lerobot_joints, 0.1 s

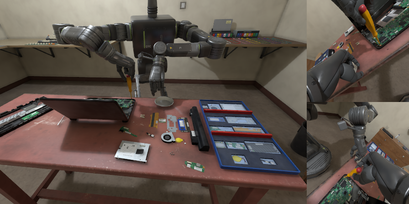R joints 107 55 -95 95 131 -71 -57, 468 -188 142, -12 6 -99, -4 100 6, 8, tips 15 30 124, 16 61 126, 7 45 63, -10 43 56, -22 41 51. L joints 88 15 -91 113 42 -83 80, 450 -63 43, 0 0 -100, -94 33 0, 9, tips 15 -30 125, 15 -64 126, 6 -43 75, -10 -40 66, -21 -39 60. Torso joints 175. Base. Camera 1098 -164 399, -83 12 -54, 16 99 -2
{"right_j1.pos": 106.9, "right_j2.pos": 54.9, "right_j3.pos": -95.1, "right_j4.pos": 95.0, "right_j5.pos": 130.9, "right_j6.pos": -71.3, "right_j7.pos": -56.9, "right_grip.pos": 8, "right_thumb_x.pos": 15.3, "right_thumb_y.pos": 30.2, "right_thumb_z.pos": 124.3, "right_index_x.pos": 15.7, "right_index_y.pos": 60.6, "right_index_z.pos": 126.1, "right_middle_x.pos": 6.7, "right_middle_y.pos": 45.1, "right_middle_z.pos": 62.8, "right_ring_x.pos": -10.0, "right_ring_y.pos": 43.2, "right_ring_z.pos": 55.9, "right_little_x.pos": -22.0, "right_little_y.pos": 41.5, "right_little_z.pos": 51.3, "left_j1.pos": 88.3, "left_j2.pos": 15.3, "left_j3.pos": -90.8, "left_j4.pos": 112.8, "left_j5.pos": 41.6, "left_j6.pos": -83.3, "left_j7.pos": 80.0, "left_grip.pos": 10, "left_thumb_x.pos": 15.3, "left_thumb_y.pos": -29.6, "left_thumb_z.pos": 124.7, "left_index_x.pos": 15.0, "left_index_y.pos": -64.3, "left_index_z.pos": 125.8, "left_middle_x.pos": 6.3, "left_middle_y.pos": -43.4, "left_middle_z.pos": 74.7, "left_ring_x.pos": -9.7, "left_ring_y.pos": -40.1, "left_ring_z.pos": 66.4, "left_little_x.pos": -20.8, "left_little_y.pos": -39.2, "left_little_z.pos": 59.7, "t1.pos": 174.5, "forward.pos": 0.0, "left.pos": 0.0, "turn_left.pos": 0.0}

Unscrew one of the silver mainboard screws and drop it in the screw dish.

{"right_j1.pos": 104.7, "right_j2.pos": 43.0, "right_j3.pos": -93.7, "right_j4.pos": 81.5, "right_j5.pos": 134.9, "right_j6.pos": -92.4, "right_j7.pos": -82.6, "right_grip.pos": 0, "right_thumb_x.pos": 16.4, "right_thumb_y.pos": 39.3, "right_thumb_z.pos": 122.0, "right_index_x.pos": 17.4, "right_index_y.pos": 50.6, "right_index_z.pos": 122.9, "right_middle_x.pos": 6.6, "right_middle_y.pos": 45.1, "right_middle_z.pos": 63.2, "right_ring_x.pos": -10.2, "right_ring_y.pos": 42.5, "right_ring_z.pos": 56.5, "right_little_x.pos": -21.6, "right_little_y.pos": 41.5, "right_little_z.pos": 51.3, "left_j1.pos": 88.1, "left_j2.pos": 15.3, "left_j3.pos": -90.9, "left_j4.pos": 112.7, "left_j5.pos": 41.5, "left_j6.pos": -83.2, "left_j7.pos": 80.0, "left_grip.pos": 10, "left_thumb_x.pos": 15.4, "left_thumb_y.pos": -29.2, "left_thumb_z.pos": 124.3, "left_index_x.pos": 14.7, "left_index_y.pos": -64.2, "left_index_z.pos": 125.8, "left_middle_x.pos": 6.1, "left_middle_y.pos": -43.5, "left_middle_z.pos": 74.2, "left_ring_x.pos": -9.8, "left_ring_y.pos": -39.5, "left_ring_z.pos": 65.8, "left_little_x.pos": -21.1, "left_little_y.pos": -39.2, "left_little_z.pos": 59.0, "t1.pos": 175.5, "forward.pos": 0.0, "left.pos": -0.1, "turn_left.pos": 0.0}
